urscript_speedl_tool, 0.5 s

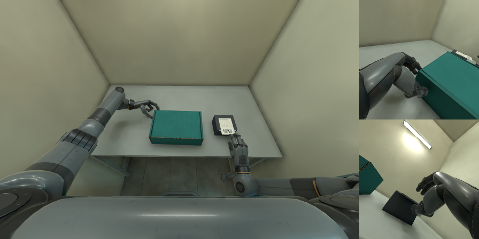R 280 593 287, 1 39 92, 1 -92 39, 40, tips 17 18 123, 26 75 124, 6 75 125, -13 40 67. L -164 608 486, 67 61 -42, -55 3 -83, 50, tips 17 -13 124, 27 -79 124, 6 -80 124, -13 -40 67. Base. Head 0 54. Camera 678, 0 81 58, 100 0 0

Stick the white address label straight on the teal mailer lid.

speedl(in_tool([0.005, 0.008, 0.034, -0.02, 0.00, -0.01]), a=5) # right
rq_move(166) # right
set_thumb([0.000, 0.008, -0.001]) # right
set_index([0.000, -0.003, 0.000]) # right
set_middle([0.000, -0.004, 0.000]) # right
set_ring([0.000, 0.000, 0.000]) # right
speedl(in_tool([0.000, 0.000, 0.000, 0.00, 0.00, 0.00]), a=5) # left
rq_move(122) # left
set_thumb([0.000, 0.000, 0.000]) # left
set_index([0.000, 0.000, 0.000]) # left
set_middle([0.000, 0.000, 0.000]) # left
set_ring([0.000, 0.000, 0.000]) # left
set_base([0.000, 0.000, 0.000])
set_head([0.00, 0.00])
